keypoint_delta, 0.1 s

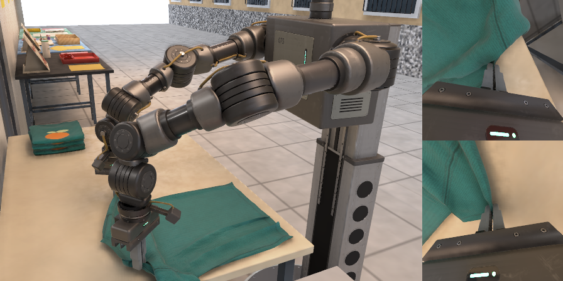R -271 562 994, 0 100 0, -100 0 7, 5. L -153 556 680, 0 100 0, -42 0 -91, 2. Base. Camera 583, 0 36 93, 100 -1 0

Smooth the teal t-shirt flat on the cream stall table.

R499494505504501500495500500 L494488503502500504498500496 B500500500
